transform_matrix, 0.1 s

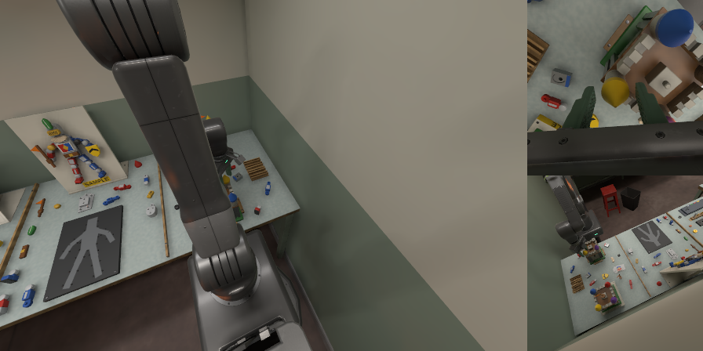R 386 -73 162, 0 0 -100, -70 71 0, 48. Base. Camera -98 -30 744, 58 -25 -77, -39 -92 0
matrix: -0.714 -0.700 -0.003 0.386 -0.700 0.714 0.000 -0.073 0.003 0.002 -1.000 0.162; gripper: 0.048
base: 0.000 0.000 0.000

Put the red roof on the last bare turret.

matrix: -0.714 -0.701 -0.002 0.385 -0.701 0.714 -0.001 -0.073 0.002 0.001 -1.000 0.185
